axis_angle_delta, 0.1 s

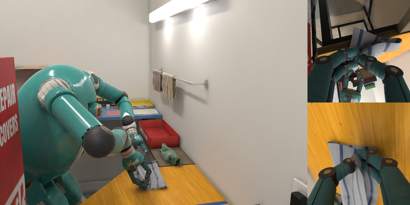R 392 -153 727, 44 13 -89, -88 -14 -45, 0, tips 0 -4 146, 12 4 147, -12 6 147. L 358 67 732, 32 -66 -68, 94 16 29, 0, tips 0 6 143, 12 -7 145, -12 -6 144. Base. Camera 450 -1302 1276, -2 98 -18, 100 2 0

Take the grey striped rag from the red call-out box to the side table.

right position: 0.0 0.0 0.0; gripper: 0.5; thumb: 0.0 -1.1 -0.1; index: 0.0 1.2 -0.2; middle: 0.0 1.0 -0.1
left position: 0.0 0.0 0.0; rotation: 0.66 0.49 -0.56 0.2; gripper: 1.0; thumb: 0.0 1.1 0.2; index: 0.0 -1.0 0.1; middle: 0.0 -1.1 0.2
base: 0.0 0.0 0.0
